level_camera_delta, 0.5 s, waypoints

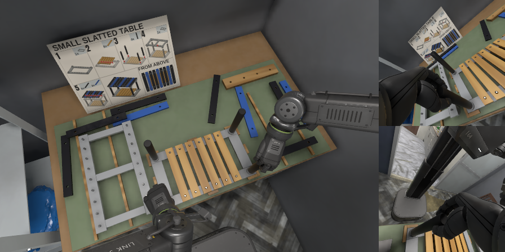R 242 647 154, 0 100 0, -30 0 -95, 19, tips 12 20 104, 20 51 105, 5 52 105, -8 34 55, -18 33 49. L -57 648 46, 0 100 -1, 50 -1 -86, 18, tips 13 -23 104, 20 -53 105, 5 -53 104, -8 -34 53, -17 -33 48. Base. Camera 847, 2 92 38, 100 -2 0

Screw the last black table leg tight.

R498500502500625501484t503521494i499490496m499490496r500500496l500500496 L500500499500624499485t502478492i499509497m500509497r500500496l500500496 B500500500
